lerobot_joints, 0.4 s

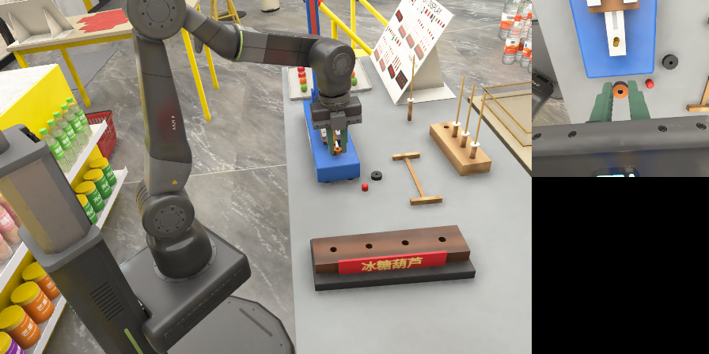R joints 21 21 90 0 69 -67, 438 -214 108, 0 0 -100, 72 -69 0, 19. Torso joints 328. Base. Camera -206 -726 664, 50 63 -60, 70 -70 -15
{"j1.pos": 20.8, "j2.pos": 21.3, "j3.pos": 89.7, "j4.pos": -0.1, "j5.pos": 68.8, "j6.pos": -66.9, "grip.pos": 17, "t1.pos": 327.9, "forward.pos": 0.0, "left.pos": 0.0, "turn_left.pos": 0.0}

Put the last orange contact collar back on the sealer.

{"j1.pos": 14.9, "j2.pos": 20.7, "j3.pos": 83.0, "j4.pos": 0.1, "j5.pos": 76.0, "j6.pos": -61.1, "grip.pos": 0, "t1.pos": 327.8, "forward.pos": 0.0, "left.pos": 0.0, "turn_left.pos": 0.0}
